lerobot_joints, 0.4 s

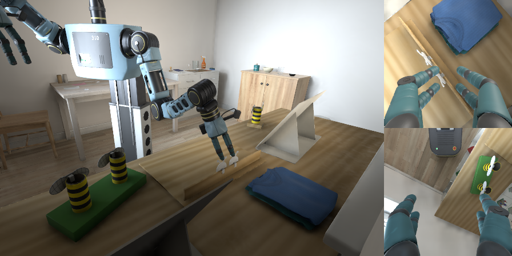R joints 130 1 -114 68 -45 88 147, 474 30 425, 0 0 -100, 0 100 0, 112, tips 19 -66 131, 19 66 131, -19 66 131, -19 -66 131. L joints 4 16 53 105 -15 -106 142, 245 637 139, -15 38 -91, 93 37 0, 30, tips 19 23 131, 19 -23 131, -19 -23 131, -19 23 131. Torso joints 741. Base. Camera 862 721 478, -87 -30 -39, -33 94 3
{"right_j1.pos": 130.2, "right_j2.pos": 1.1, "right_j3.pos": -114.4, "right_j4.pos": 67.5, "right_j5.pos": -44.6, "right_j6.pos": 88.0, "right_j7.pos": 146.6, "right_grip.pos": 100, "right_thumb_x.pos": 18.6, "right_thumb_y.pos": -65.9, "right_thumb_z.pos": 131.2, "right_index_x.pos": 18.6, "right_index_y.pos": 65.7, "right_index_z.pos": 131.2, "right_middle_x.pos": -18.6, "right_middle_y.pos": 65.7, "right_middle_z.pos": 131.2, "right_ring_x.pos": -18.6, "right_ring_y.pos": -65.7, "right_ring_z.pos": 131.2, "left_j1.pos": 3.9, "left_j2.pos": 15.8, "left_j3.pos": 53.4, "left_j4.pos": 105.3, "left_j5.pos": -14.6, "left_j6.pos": -106.2, "left_j7.pos": 141.7, "left_grip.pos": 27, "left_thumb_x.pos": 18.6, "left_thumb_y.pos": 23.2, "left_thumb_z.pos": 131.0, "left_index_x.pos": 18.6, "left_index_y.pos": -23.2, "left_index_z.pos": 131.2, "left_middle_x.pos": -18.6, "left_middle_y.pos": -23.5, "left_middle_z.pos": 130.7, "left_ring_x.pos": -18.6, "left_ring_y.pos": 23.3, "left_ring_z.pos": 130.8, "t1.pos": 740.7, "forward.pos": 0.0, "left.pos": 0.0, "turn_left.pos": 0.0}

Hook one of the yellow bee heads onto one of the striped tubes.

{"right_j1.pos": 130.1, "right_j2.pos": 1.0, "right_j3.pos": -114.4, "right_j4.pos": 67.3, "right_j5.pos": -44.6, "right_j6.pos": 88.1, "right_j7.pos": 146.5, "right_grip.pos": 100, "right_thumb_x.pos": 18.6, "right_thumb_y.pos": -65.8, "right_thumb_z.pos": 131.2, "right_index_x.pos": 18.6, "right_index_y.pos": 65.7, "right_index_z.pos": 131.2, "right_middle_x.pos": -18.6, "right_middle_y.pos": 65.7, "right_middle_z.pos": 131.2, "right_ring_x.pos": -18.6, "right_ring_y.pos": -65.7, "right_ring_z.pos": 131.2, "left_j1.pos": 15.0, "left_j2.pos": 16.4, "left_j3.pos": 68.9, "left_j4.pos": 96.1, "left_j5.pos": -33.0, "left_j6.pos": -104.9, "left_j7.pos": 149.3, "left_grip.pos": 27, "left_thumb_x.pos": 18.6, "left_thumb_y.pos": 22.7, "left_thumb_z.pos": 130.9, "left_index_x.pos": 18.6, "left_index_y.pos": -23.3, "left_index_z.pos": 131.2, "left_middle_x.pos": -18.6, "left_middle_y.pos": -23.5, "left_middle_z.pos": 130.7, "left_ring_x.pos": -18.6, "left_ring_y.pos": 23.3, "left_ring_z.pos": 130.7, "t1.pos": 741.0, "forward.pos": -0.2, "left.pos": -0.2, "turn_left.pos": 0.0}
